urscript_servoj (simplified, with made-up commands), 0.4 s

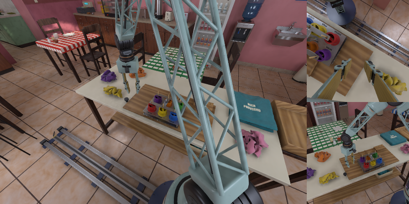R joints -5 33 107 -1 42 33, 752 61 149, -2 -2 -100, 44 90 -2, 54. Torso joints 67. Base. Head -22 44. Camera 56 179 700, 66 -27 -70, -38 -93 0
servoj([-0.0922, 0.5757, 1.8588, -0.0246, 0.7257, 0.5720])
rq_move(176)
set_torso([0.067])
set_base([0.000, 0.000, 0.0000])
set_head([-0.3855, 0.7765])

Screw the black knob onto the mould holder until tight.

servoj([-0.1444, 0.6768, 1.7627, 0.0037, 0.7021, 0.4847])
set_base([0.000, 0.000, -0.0001])
set_head([-0.3835, 0.7767])
